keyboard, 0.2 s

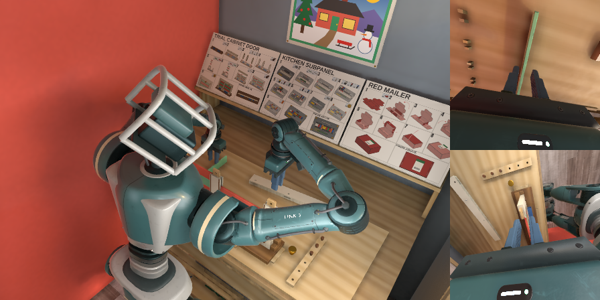R 188 789 863, 1 100 0, -64 0 -77, 18. L -25 1062 1321, 1 100 0, 78 0 -62, 26. Base. Camera 1154, 2 61 80, 100 -3 0

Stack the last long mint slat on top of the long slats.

L> d1
